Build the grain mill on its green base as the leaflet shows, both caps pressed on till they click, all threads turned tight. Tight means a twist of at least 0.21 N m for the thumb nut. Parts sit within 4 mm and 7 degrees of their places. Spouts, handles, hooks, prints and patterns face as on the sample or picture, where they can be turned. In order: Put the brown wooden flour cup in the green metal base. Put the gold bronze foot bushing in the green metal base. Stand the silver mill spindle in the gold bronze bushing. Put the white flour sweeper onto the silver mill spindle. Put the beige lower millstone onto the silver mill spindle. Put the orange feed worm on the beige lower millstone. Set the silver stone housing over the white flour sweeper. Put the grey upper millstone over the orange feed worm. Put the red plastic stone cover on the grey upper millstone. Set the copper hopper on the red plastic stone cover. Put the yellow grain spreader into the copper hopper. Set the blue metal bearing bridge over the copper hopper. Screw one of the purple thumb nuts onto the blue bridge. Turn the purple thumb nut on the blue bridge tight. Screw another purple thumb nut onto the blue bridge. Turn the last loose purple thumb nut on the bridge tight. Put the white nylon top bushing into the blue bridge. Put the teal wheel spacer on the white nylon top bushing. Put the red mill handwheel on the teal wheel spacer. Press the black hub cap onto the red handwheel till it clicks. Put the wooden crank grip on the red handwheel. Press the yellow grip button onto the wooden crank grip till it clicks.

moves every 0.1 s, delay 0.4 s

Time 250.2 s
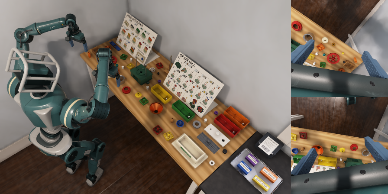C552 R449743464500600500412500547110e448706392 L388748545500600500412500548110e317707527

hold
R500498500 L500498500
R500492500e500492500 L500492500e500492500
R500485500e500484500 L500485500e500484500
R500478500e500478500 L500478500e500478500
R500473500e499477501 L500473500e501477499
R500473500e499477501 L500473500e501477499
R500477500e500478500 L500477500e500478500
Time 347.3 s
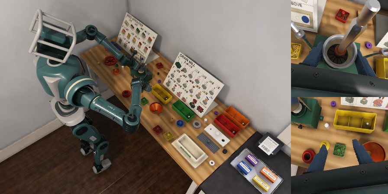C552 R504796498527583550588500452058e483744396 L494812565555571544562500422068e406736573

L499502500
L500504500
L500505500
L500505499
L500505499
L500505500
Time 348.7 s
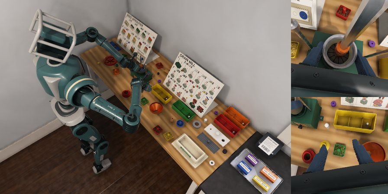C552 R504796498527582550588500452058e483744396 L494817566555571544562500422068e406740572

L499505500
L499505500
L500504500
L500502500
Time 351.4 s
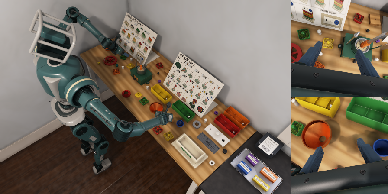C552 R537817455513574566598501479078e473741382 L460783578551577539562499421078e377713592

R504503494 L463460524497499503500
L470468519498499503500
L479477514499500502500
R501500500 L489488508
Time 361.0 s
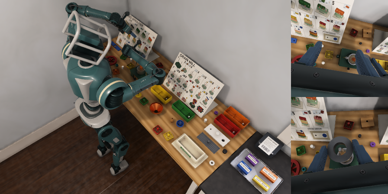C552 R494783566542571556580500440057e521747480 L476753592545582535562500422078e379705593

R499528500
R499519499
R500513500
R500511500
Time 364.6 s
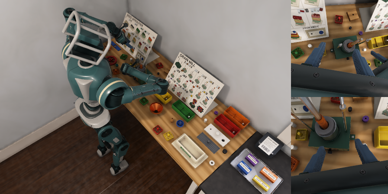C552 R495806541538577551580500440068e529756462 L473772574560579507516497401063e369719595

R545501482 L489544461499534496500e508522505
R531502488498500501500 L488544460499533497500e516520506
R516502494 L487544460499533496500
L486544461499534496500
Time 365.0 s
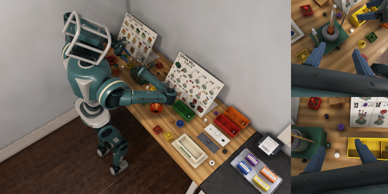C552 R520806530534582547580501440068e536749439 L469791557561576477469496405063e368727596

R500500500 L487542463500533496500
L488539466500530496500
L490530474500523497500
L492520483500516498500
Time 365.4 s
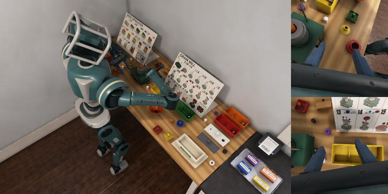C552 R529807527533583545580500440068e537748433 L464807543549573452433496426063e374734598

L496510492500508499500
hold
L500500500
hold
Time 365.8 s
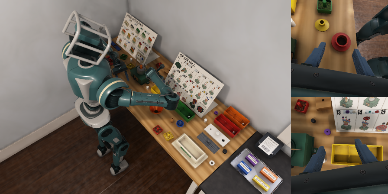C552 R529807527533583545580500440068e537748433 L459822529530571436409500458063e387746599

L501501499
L503506494
L505513488
L507520483e525508498
L509523480e529511496
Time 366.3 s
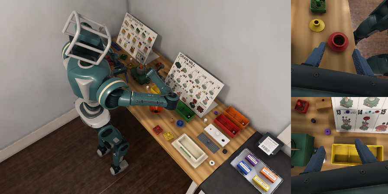C552 R529807527534583545580500440068e537748433 L459823529528570435408500460063e388747598

L508519483e525511495
L506514487e518508496
L504511491
L504509492
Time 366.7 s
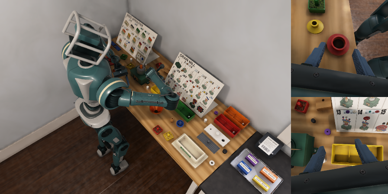C552 R529807527534583545580500440068e537748433 L461829523528570435408500460063e397750597

L502505495
hold
hold
hold
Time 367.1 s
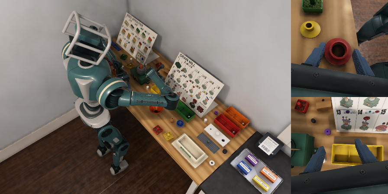C552 R529807527534583545580500440068e537748433 L463834518528570435408500460063e402753596

L500500500500500500460
L500500500500500500460
L500500500500500500460
L500500500500501500460
L500500500500501500490
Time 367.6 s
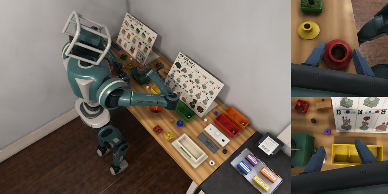C552 R529807527534583545580500440068e537748433 L464836517529570435408500460063e404754596

L500500500500500500490
L500500500500499500490
hold
hold
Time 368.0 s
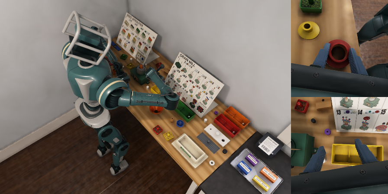C552 R529807527534583545580500440068e537748433 L464836517528570435408500460043e404754596

hold
hold
L500489501
L502475503500499500500
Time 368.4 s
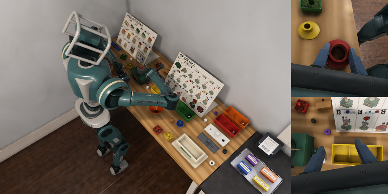C552 R529807527534583545580500440068e537748433 L464836517529570435408500460043e404754596

L508461511500491500500
L514453519500483500500e479470508
L520447526500477500500
L522444530499474500500
L523441532499473500500
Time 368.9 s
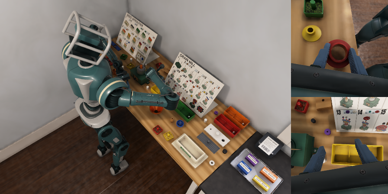C552 R529807527534583545580500440068e537748433 L465827519531571436410500456043e402747597

L522441533500473500500
L522442533500473500500
L522442534499472500500e487479499
L523444536499472500500e496477498
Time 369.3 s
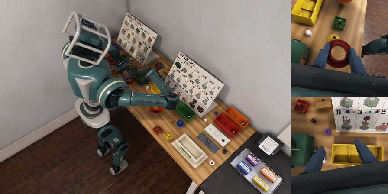C552 R529807527533583545580500440068e537748433 L472807529549570449428500431043e393738599

L523448538500471500500e502478498
L525466541500468500500e512487499
L525484543500467500500e518492500
L520499536500473500500
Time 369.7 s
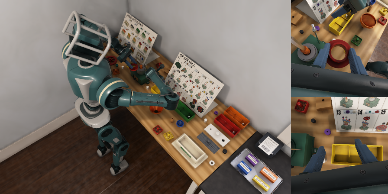C552 R529807527534583545580500440068e537748433 L482782543565570471459500409043e384730599

L514504525500481500500
L507505513500490500500
hold
hold
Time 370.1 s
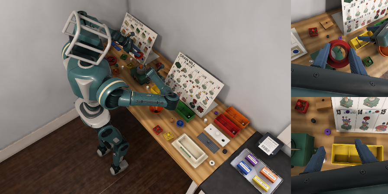C552 R529807527534583545580500440068e537748433 L492771562571571504506500400043e390723599

hold
hold
hold
L499501500
hold
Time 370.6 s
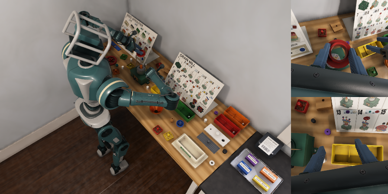C552 R529807527534583545580500440068e537748433 L494772565570571511515500401043e392724599

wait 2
L500512500
L500525500
L500539500
L500547500e506524501
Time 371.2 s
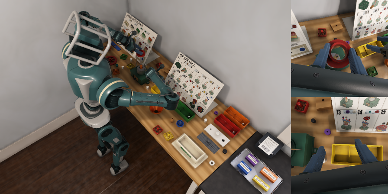C552 R529807527534583545580500440068e537748433 L494772565570571510515500401043e392724599

Re500501500 L500552499e505526500
L500549499e505526500
L500538500e504522499
L499526500e502515499
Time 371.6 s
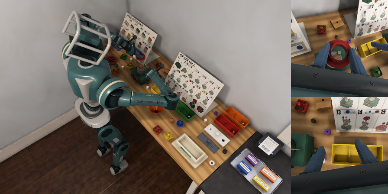C552 R529807527534583545580500440068e537748433 L494784565570571510515500401043e393729599

L499518500e502510499
L500514499
L500507500
L500503500499500500500
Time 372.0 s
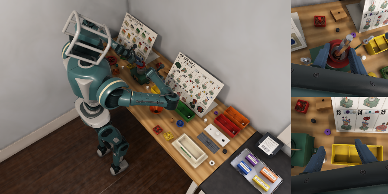C552 R529807527534583545580500440068e537748433 L494803565570570510515500401043e396741599

hold
hold
L500499500
hold
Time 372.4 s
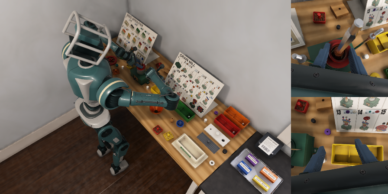C552 R529807527533583545580500440068e537748433 L494807565570571510515500401043e396743599

L500499500
L500498500
hold
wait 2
L500501500
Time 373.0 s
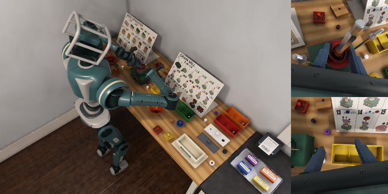C552 R529807527534583545580500440068e537748433 L494807565570571510515499401043e396743599

L500502501
L500503501
L500504500
L500505500
L501504500
